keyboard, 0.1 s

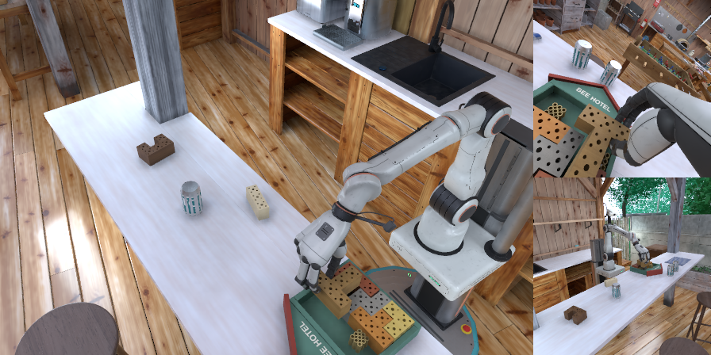R 156 999 666, 3 100 -4, -79 0 -61, 33, tips 21 39 176, 33 93 178, 9 93 177, -15 61 79, -31 60 72. Base. Camera 1133, 1 69 73, 100 -1 0

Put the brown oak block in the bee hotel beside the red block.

> f5 x15
